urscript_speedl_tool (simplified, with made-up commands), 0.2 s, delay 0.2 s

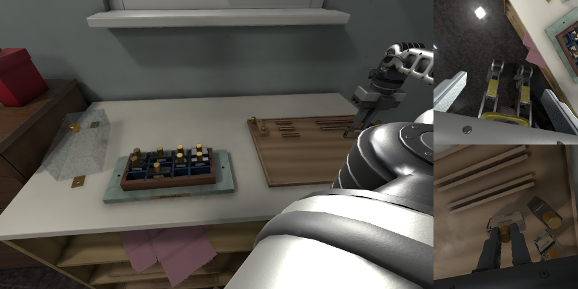R 468 361 504, 0 100 0, 100 0 -3, 15. L -299 49 68, 0 100 0, 69 0 72, 110. Base. Head -46 42. Camera 428, 0 67 74, 100 0 0

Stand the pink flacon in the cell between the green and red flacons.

right: speedl(in_tool([-0.003, -0.010, -0.153, 0.00, 0.00, 0.00]), a=5)
right: rq_move(255)
left: speedl(in_tool([0.000, 0.000, 0.000, 0.00, 0.00, 0.00]), a=5)
left: rq_move(0)
set_base([0.000, 0.000, 0.00])
set_head([0.00, 0.00])
